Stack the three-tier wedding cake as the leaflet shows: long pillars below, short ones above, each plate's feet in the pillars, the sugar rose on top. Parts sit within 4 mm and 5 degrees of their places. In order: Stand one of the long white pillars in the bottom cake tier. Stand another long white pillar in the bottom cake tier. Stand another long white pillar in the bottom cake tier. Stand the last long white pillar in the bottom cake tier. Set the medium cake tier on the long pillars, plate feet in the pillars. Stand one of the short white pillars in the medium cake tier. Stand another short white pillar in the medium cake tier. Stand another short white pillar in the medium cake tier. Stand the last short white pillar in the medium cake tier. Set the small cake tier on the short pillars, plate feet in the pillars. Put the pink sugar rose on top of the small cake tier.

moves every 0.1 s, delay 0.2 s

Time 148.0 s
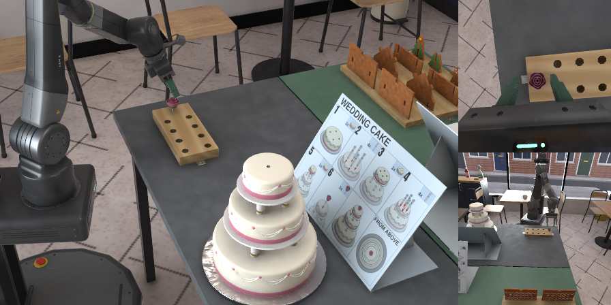C537 R455760676531594513538500407056e387644620

hold
hold
R500500498
R501500498
hold
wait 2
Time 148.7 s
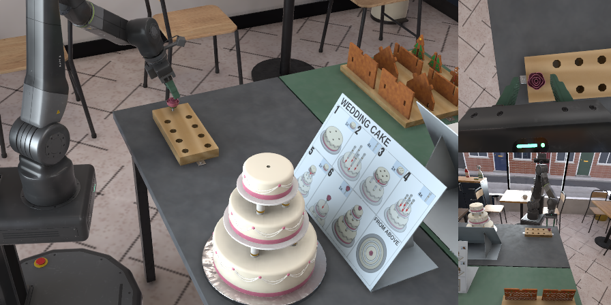C537 R455760676531594513538500407056e388644620

R501504499
R501510498
R502517498
R502520499
R500518499
R499512499500500500477
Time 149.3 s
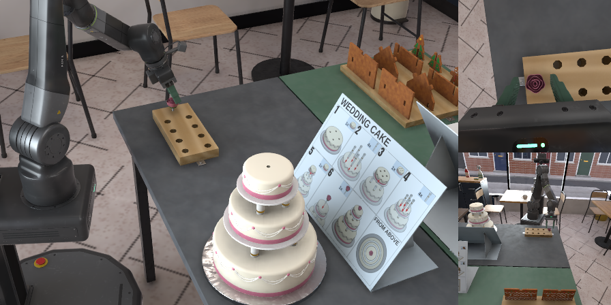C537 R456767675531594513538500407056e391646624

R500507499
R500504499
hold
hold
hold
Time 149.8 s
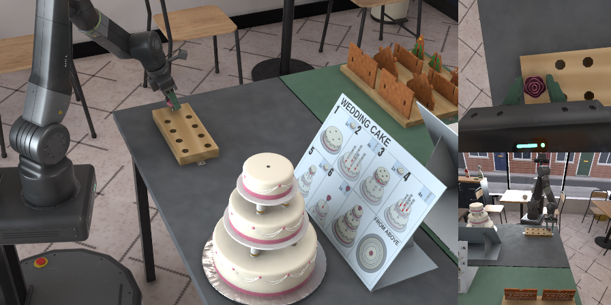C537 R456771675531594513538500407037e393647627

hold
R500500499500500500494
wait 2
R500492499
R500484498
R501474494
R504467488
R509465475
R514468464
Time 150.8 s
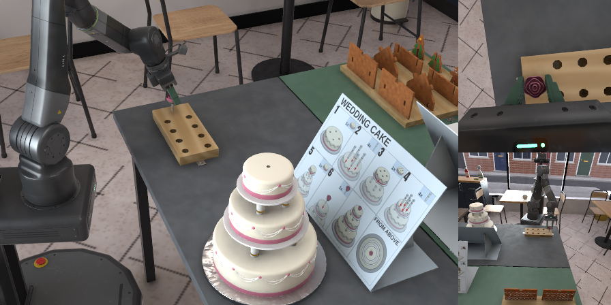C537 R456763674531594513538500407037e388644619

R517470458
R518472456
R518474455
R518476455
R518476454
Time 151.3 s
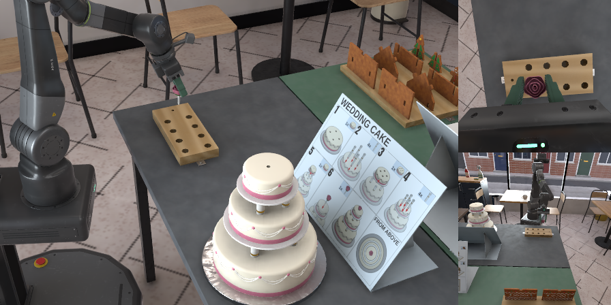C537 R465746653531594514538501407037e380641603

R519477454
R519477454
R519478454
R519478453
R519479453
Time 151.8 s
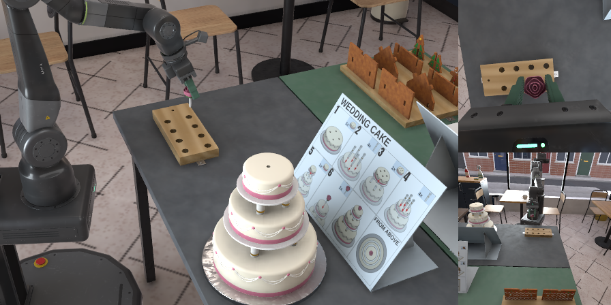C537 R474735631531594514538501407037e376640597

R519479453
R519479453
R519480453
R519481453
R520481454
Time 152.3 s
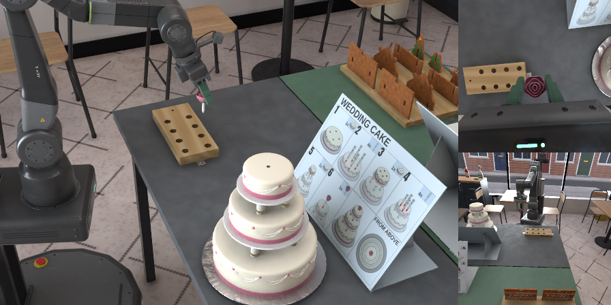C537 R485721603531594514538501407037e379640596

R519480453
R519481453
R519481453
R519482454
R519482453
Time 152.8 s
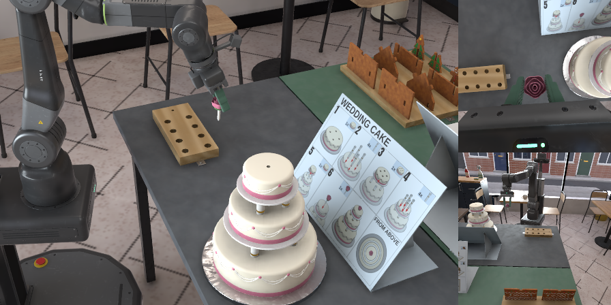C537 R496711577531594513538501407037e391642593

R519483453
R518483453
R518484453
R519485453
R519486453500500499500
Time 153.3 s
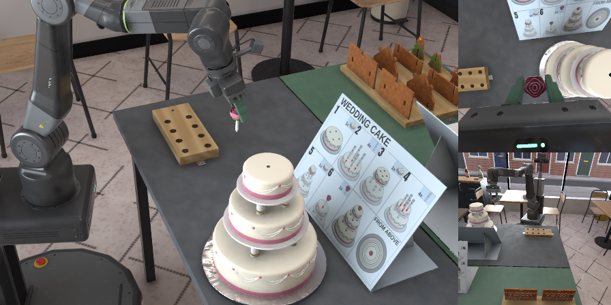C537 R507701551531594513538501407037e407647584

R519487452
R518490454
R516495459
R511501471
R506505484
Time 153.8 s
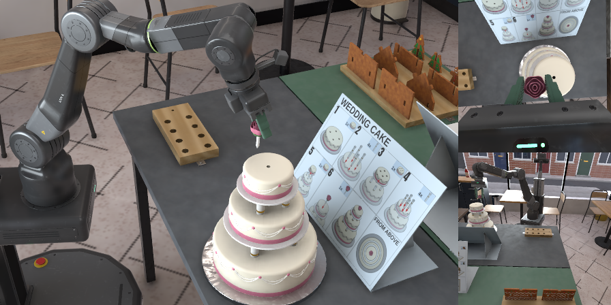C537 R518695525531594514538501407037e426659568

R502503494
hold
hold
hold
hold
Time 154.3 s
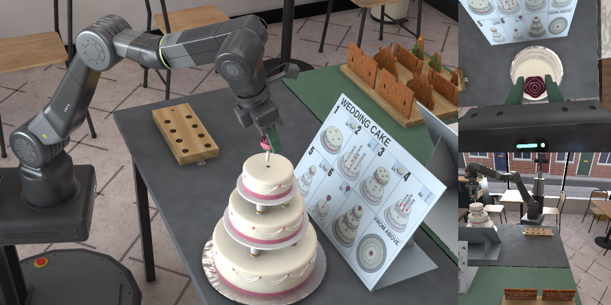C537 R521697518532594513538500407037e429662565

R498499502
R498499503
R498499503
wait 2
R500501502499500498500
R500504502498500496500
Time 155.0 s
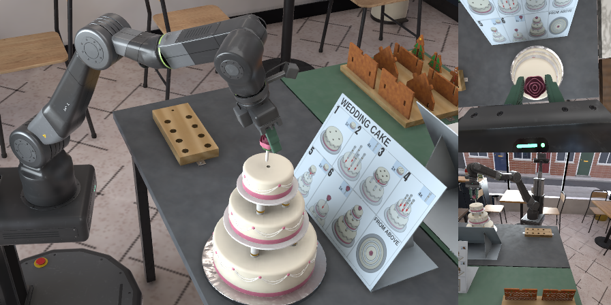C537 R521697519532594513538500407037e429661566

R499507502498500496500
R499510501
R500513501
R500516501
R499517501
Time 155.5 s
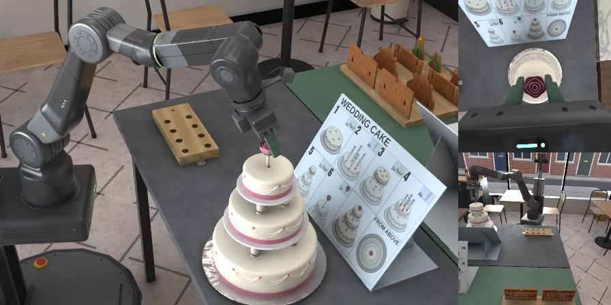C537 R521702519536593511538497407037e426658568

R498516501499500500515
R498510501
R499503501
R499500501
hold
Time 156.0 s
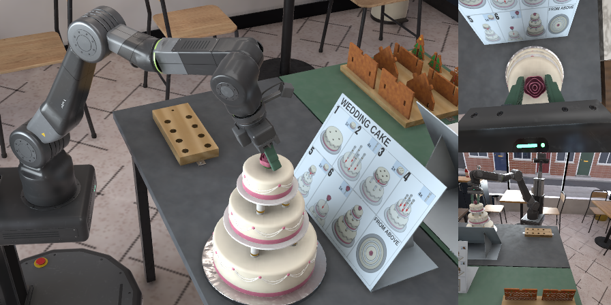C537 R521709519536593511538496407037e425658568

hold
hold
hold
hold
hold
R499493501
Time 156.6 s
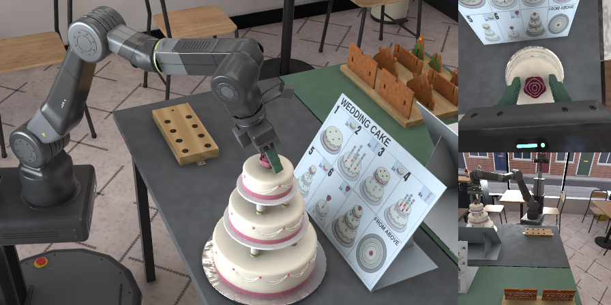C537 R521709519536593511538496407052e425658568

R498485501
R496474503
R491466505
R480465510
R469469515
R462475519
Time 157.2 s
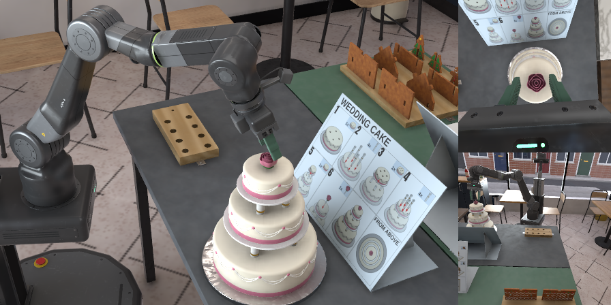C537 R520699520536593511538496407052e424657569

R459481520
R457486521
R457490521
R461493519
R466496517
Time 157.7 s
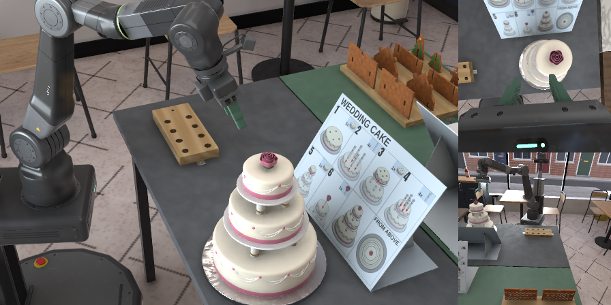C537 R497687531536593511538496407052e400645581

R473498513
R481499509
R491499505501500500500
hold
hold
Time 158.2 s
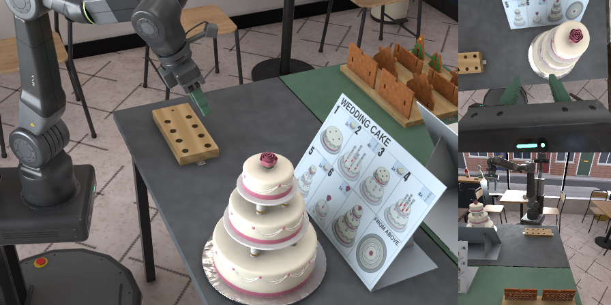C537 R483685537536593511538496407052e388641587

hold
hold
R499500500
hold
hold
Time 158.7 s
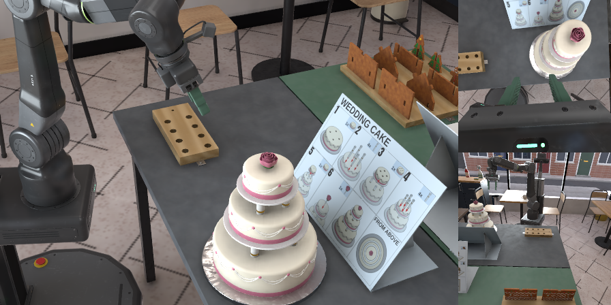C537 R483685537536593511538497407052e388641587

hold
hold
hold
hold
hold
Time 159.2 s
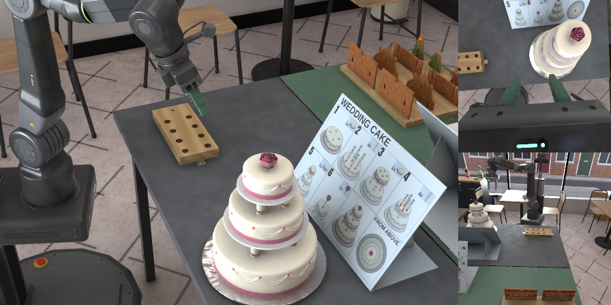C537 R483685537536593511538497407052e388641587

done
